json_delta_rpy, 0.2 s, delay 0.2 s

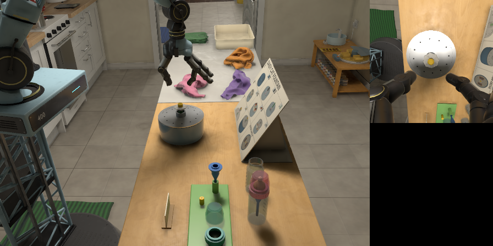R 495 382 257, -1 -1 -100, 98 20 -1, 59, tips 0 -42 176, 30 125 157, 0 40 178, -30 123 158. Base. Camera 877 -820 804, -25 82 -51, 96 27 -5

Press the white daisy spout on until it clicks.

{"done": true}
